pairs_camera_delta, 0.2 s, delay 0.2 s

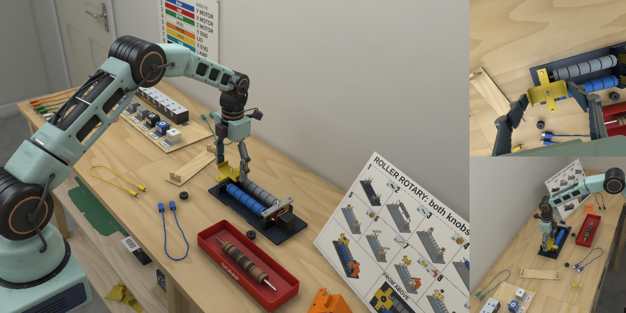R -10 35 1380, -2 83 56, 65 43 -62, 97. Base. Camera 888, 2 -83 -56

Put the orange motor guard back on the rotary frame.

position x=+0 y=-9 z=-6 rotation rx=+0.1 ry=+0.0 rz=+0.0 grip=-1 | base forward=+0 left=+0 turn_left=+0.0
